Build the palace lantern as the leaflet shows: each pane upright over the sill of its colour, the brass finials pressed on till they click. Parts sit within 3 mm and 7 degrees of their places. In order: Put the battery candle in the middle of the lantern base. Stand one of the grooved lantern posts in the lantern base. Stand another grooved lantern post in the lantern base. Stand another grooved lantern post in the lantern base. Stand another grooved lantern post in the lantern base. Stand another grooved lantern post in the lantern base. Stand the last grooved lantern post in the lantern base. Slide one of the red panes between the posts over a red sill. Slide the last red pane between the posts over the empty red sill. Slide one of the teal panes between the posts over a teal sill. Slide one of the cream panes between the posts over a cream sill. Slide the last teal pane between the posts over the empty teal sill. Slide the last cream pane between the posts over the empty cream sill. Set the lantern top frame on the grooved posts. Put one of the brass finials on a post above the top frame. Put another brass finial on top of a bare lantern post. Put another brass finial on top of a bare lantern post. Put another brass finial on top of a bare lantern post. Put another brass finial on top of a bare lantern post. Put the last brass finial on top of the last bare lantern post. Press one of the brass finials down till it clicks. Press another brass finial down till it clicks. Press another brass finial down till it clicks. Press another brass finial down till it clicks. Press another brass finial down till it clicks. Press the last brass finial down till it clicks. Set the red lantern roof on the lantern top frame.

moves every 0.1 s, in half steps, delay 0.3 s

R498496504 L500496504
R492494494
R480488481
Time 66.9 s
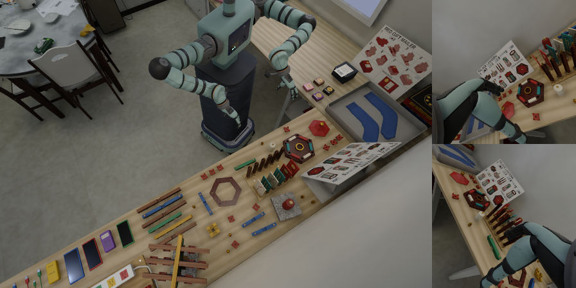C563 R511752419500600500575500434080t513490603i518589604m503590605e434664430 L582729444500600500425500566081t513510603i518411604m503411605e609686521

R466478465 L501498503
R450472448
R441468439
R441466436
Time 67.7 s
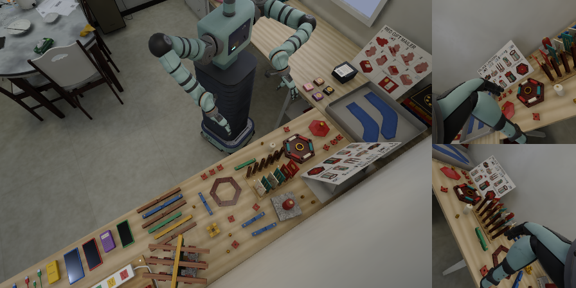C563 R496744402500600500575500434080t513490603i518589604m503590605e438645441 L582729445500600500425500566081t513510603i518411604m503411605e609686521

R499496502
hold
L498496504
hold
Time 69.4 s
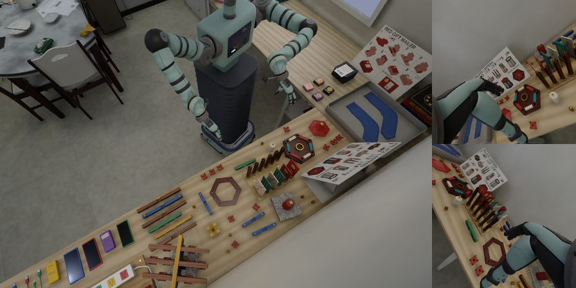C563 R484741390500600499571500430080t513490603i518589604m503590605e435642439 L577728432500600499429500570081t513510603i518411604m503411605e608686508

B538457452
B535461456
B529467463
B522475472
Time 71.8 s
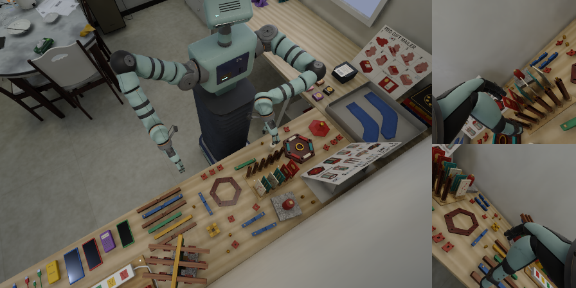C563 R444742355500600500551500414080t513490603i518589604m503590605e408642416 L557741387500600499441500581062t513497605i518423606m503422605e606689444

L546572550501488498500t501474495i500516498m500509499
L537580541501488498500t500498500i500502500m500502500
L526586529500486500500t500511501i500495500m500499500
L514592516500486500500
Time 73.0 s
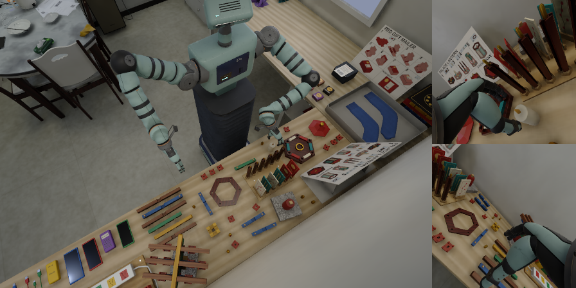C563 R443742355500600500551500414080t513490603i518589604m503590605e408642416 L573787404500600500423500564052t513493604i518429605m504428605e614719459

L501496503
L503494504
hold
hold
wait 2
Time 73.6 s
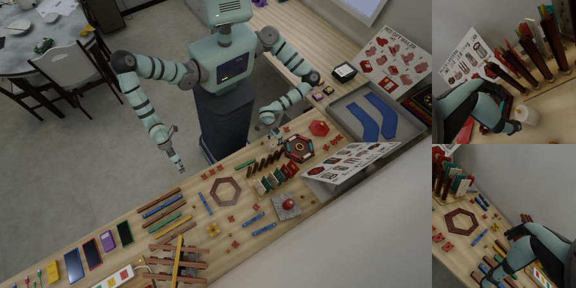C563 R443742355500600500551500414080t513490603i518589604m503590605e408642416 L574787404500600500423500564052t513493604i518429605m504428605e614719459

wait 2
L498516499
L496536498
L498548499e485524499
L499554502e484526501
L501544503e487524503
L501530503e492516503
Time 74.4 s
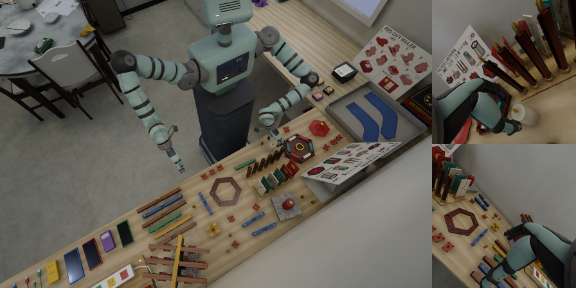C563 R444742355500600500551500414080t513490603i518589604m503590605e408642416 L573792403500600500423500564052t513493604i518429605m503428605e612723459

L501514503
hold
hold
L501496503t500496500i500503500m500503500
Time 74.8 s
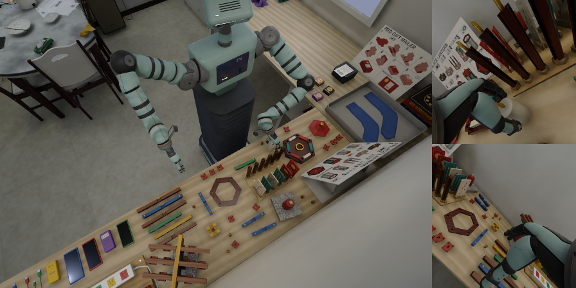C563 R443742355500600500551500414080t513490603i518589604m503590605e408642416 L573801403500600500423500564052t513493604i518429605m503428605e610726459

Lt500494500i500505500m500505500
Lt500494500m500505500
Lt500495500i500505500m500505500
Lt500496500i500505500m500505500
Lt500496500i500505500m500505500
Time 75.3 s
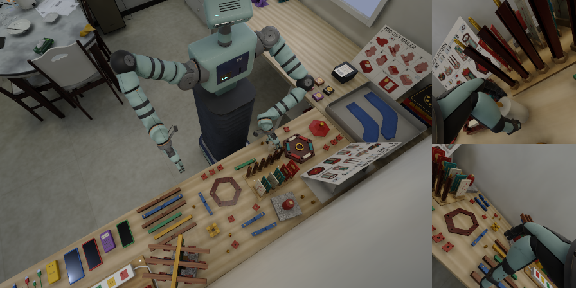C563 R443742355500600500551500414080t513490603i518589604m503590605e408642416 L573802403500600500423500564047t513490604i518431605m504431605e609726460

Lt500496500i500505500m500505500
Lt500496500i500506500m500505500
Lt500501500i500506500m500505500
Lt500495499i500503499m500501499
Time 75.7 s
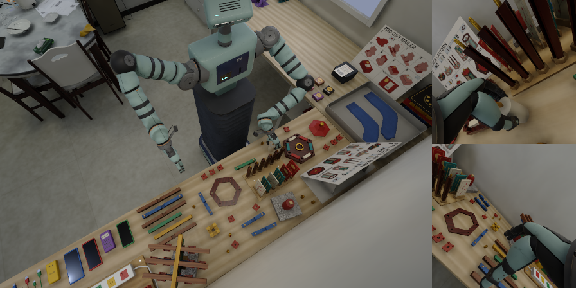C563 R444742355500600500551500414080t513490603i518589604m503590605e408642416 L573802403500600500423500564035t513485604i518437605m504437605e609726460

Lt501486497i500506498m500502499
Lt502478495i500510497m500504499
Lt501482496m500504499
Lt501487497i499508498
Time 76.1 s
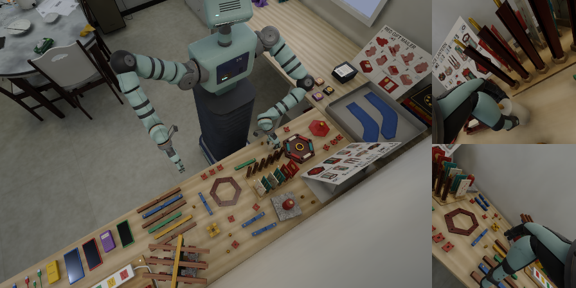C563 R444742355500600500551500414080t513490603i518589604m503590605e408642416 L573801403500600500423500564032t513485605i518441606m504441605e609726460

hold
hold
L505470503499496502500
L513440502499494502500
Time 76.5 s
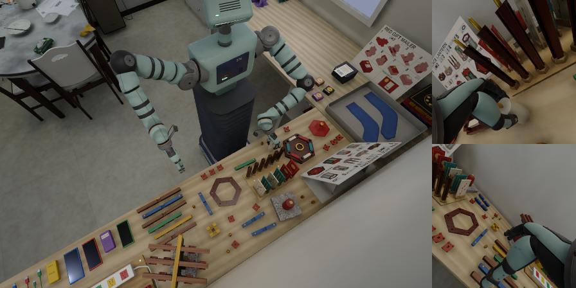C563 R443742355500600500551500414080t513490603i518589604m503590605e408642416 L573802403500600500423500564029t513482604i518441605m503440605e609726460

L523418503498492499500t501486497i500509498e527454500
L534410504501492498500t501484496i499511497m500505498
L557428502500492500500t501482496i499512497m500506498
L582456502500490500500t501481495i499513497
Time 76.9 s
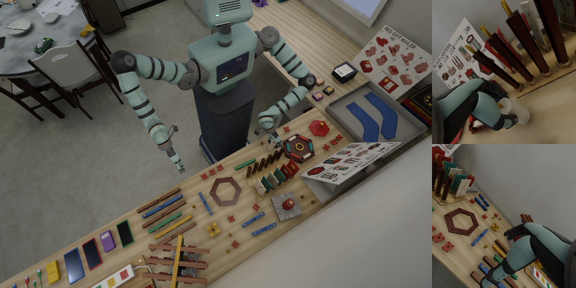C563 R444742355500600500551500414080t513490603i518589604m503590605e408642416 L574795403499600500422499562030t513482604i518440605m503440605e612723460

L600482502500488500500m501506498
L607502501500490500500
L605522502501490498500e523490539
L597536503501490498500e512502529
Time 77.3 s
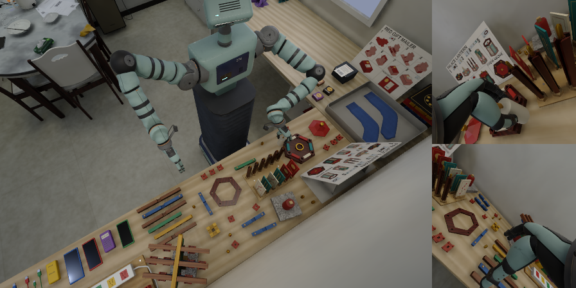C563 R443742355500600500551500414080t513490603i518589604m503590605e408642416 L590780403499600500417500556029t513482604i518441605m503440605e622711468

L577540503498492499500e505512521
L551536501498494499500
L526522502
hold
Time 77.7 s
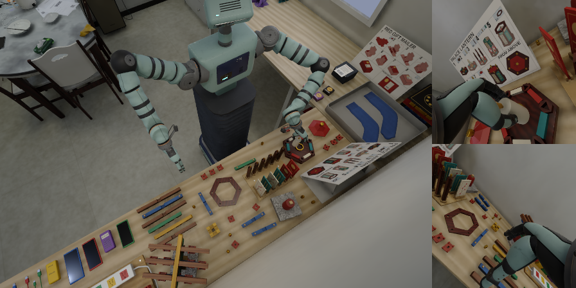C563 R444742355500600500551500414080t513490603i518589604m503590605e408642416 L610785403500600500413499550029t513482604i518441605m503440605e625711473

Lt501484496i500510497m500505498
Lt501488498i500508498m500504499
hold
hold
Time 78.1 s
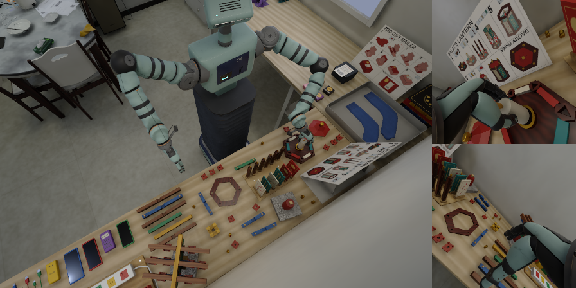C563 R444742355500600500551500414080t513490603i518589604m503590605e408642416 L617791403500600500412500548029t513482604i518441605m503440605e625713475

Lt501487497
L498498504
hold
hold
hold
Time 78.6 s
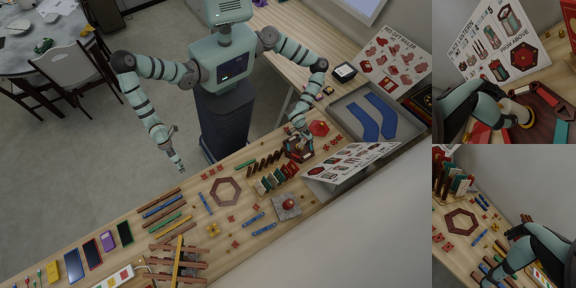C563 R444742355500600500551500414080t513490603i518589604m503590605e408642416 L617791403500600500412500548030t513482604i518441605m503440605e625713475

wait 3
L500498500
L500502500502500501500
L500506500
L501508503
L501508503
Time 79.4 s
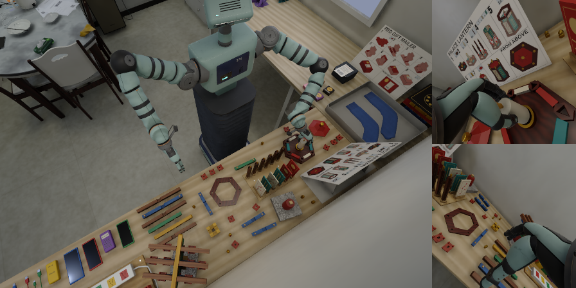C563 R444742355500600500551500414080t513490603i518589604m503590605e408642416 L617791403500600500412500548030t513482604i518441605m503440605e625713475

L501506503
L501506503
L499508502
L499508502
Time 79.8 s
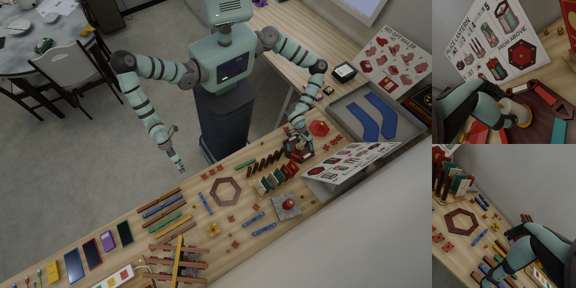C563 R444742355500600500551500414080t513490603i518589604m503590605e408642416 L617793403500600501412499548030t513482604i518441605m503440605e625714474

L501510503t502486497i499509498
L501508503t502484496i499511497m501506498
Lt502482496i499512497
Lt502481495
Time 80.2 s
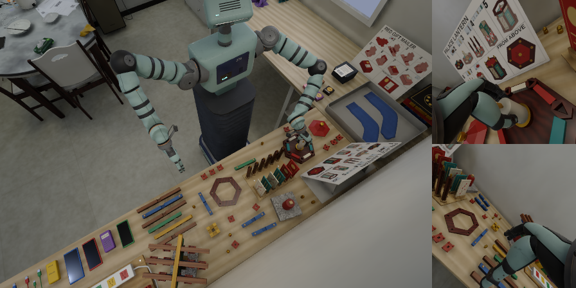C563 R443742355500600500551500414080t513490603i518589604m503590605e408642416 L617796403500600501412499548029t513482604i518441605m503440605e624716474

Lm500506498
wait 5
Lt501490498i499506498m500503499
Lt499500500i500501500m500501500
Lt500501500i500499500m500499500
Lt500501500i500498500m500498500
Lt500501500i500498500m500497500
Lt500502500i500497500m500497500
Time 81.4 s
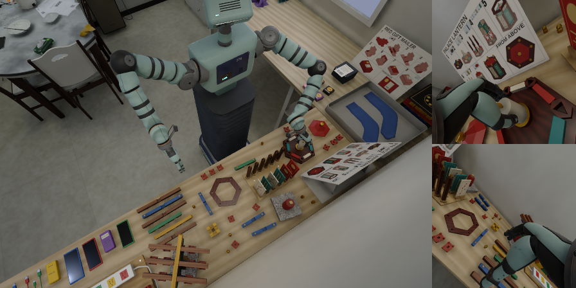C563 R444742355500600500551500414080t513490603i518589604m503590605e408642416 L617796403500600501412499548030t513483604i518440605m503440605e624716474

Lt500508500i500492500m500493500
Lt500507500
Lt500504500
hold
hold
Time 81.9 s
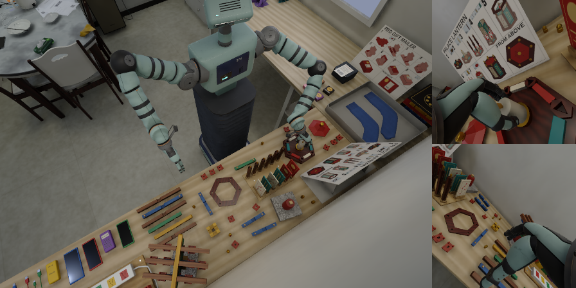C563 R444742355500600500551500414080t513490603i518589604m503590605e408642416 L617796403500600501412499548039t513487604i518436605m503435605e624716474

hold
L499490502
L499476502
L501462503
L501446503
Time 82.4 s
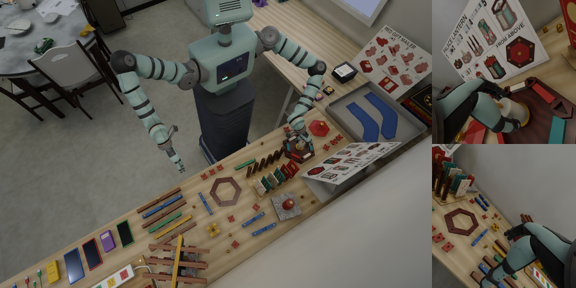C563 R444742355500600500551500414080t513490603i518589604m503590605e408642416 L617796403500600501412499548048t513491604i518431605m503431605e624716474

L501446503e513466502
L499456502
L499470502
hold
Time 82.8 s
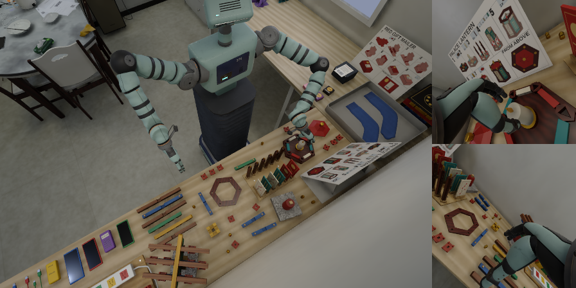C563 R444742355500600500551500414080t513490603i518589604m503590605e408642416 L617787403500600500412499548048t513491604i518431605m503431605e626712475

hold
L501498503
hold
hold
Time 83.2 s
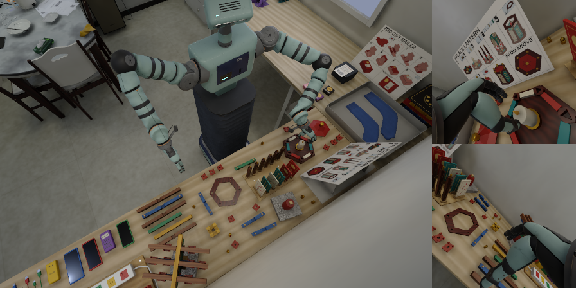C563 R444742355500600500551500414080t513490603i518589604m503590605e408642416 L617782403500600501412499548048t513491604i518431605m503431605e627708476

hold
Lt500502501i499497501m500504499
Lt500508501i498490501m500515491
Lt500515500i496485500m501530474
Lt500516498i496485498m502527467
Lt500512498m501515469
hold
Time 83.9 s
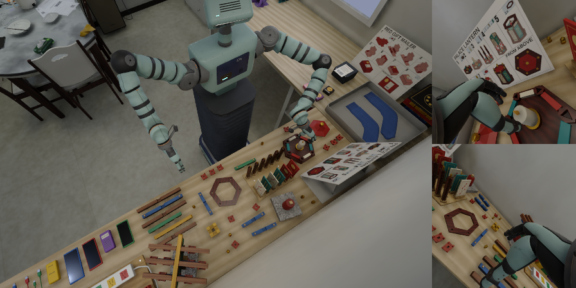C563 R444742355500600500551500414080t513490603i518589604m503590605e408642416 L617782403500600501412499548051t513496605i517423606m503442599e627708476

hold
Lm500500497
L497494501t500498501i499502501
L487480495500508500500t500492501i499508501
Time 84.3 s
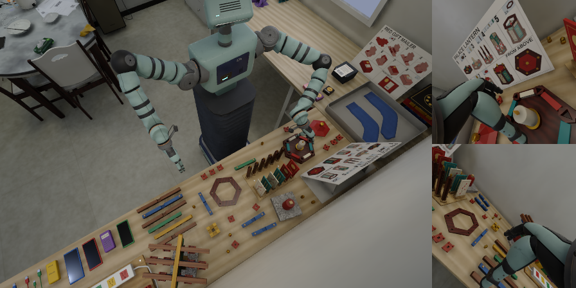C563 R444742355500600500551500414080t513490603i518589604m503590605e408642416 L617782403500600501412499548060t513510603i513412604m505463564e627708476

L471462487500518500500t500489501i500511501
L451446477500526500500t500488501i500513501
L434438471499530502500i500512500
L425440466499532502500t500494499i500511500
